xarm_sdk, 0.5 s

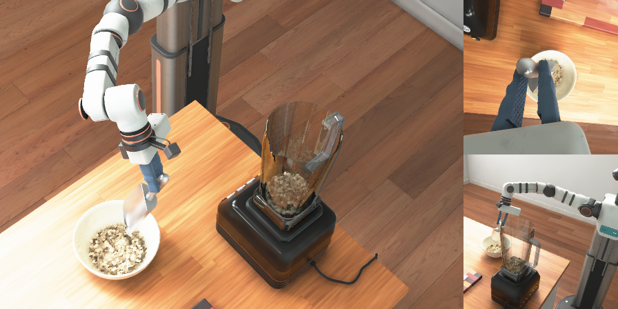R 405 -601 313, 44 -4 -90, 41 -88 23, 21. Camera 1046 -1169 1661, -36 45 -82, 71 70 8
arm.set_servo_cartesian([404.6, -600.8, 312.8, 165.4, -21.7, 30.4])
arm.set_gripper_position(186)

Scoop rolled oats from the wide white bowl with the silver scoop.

arm.set_servo_cartesian([418.9, -596.5, 313.7, 165.2, -20.9, 30.2])
arm.set_gripper_position(0)
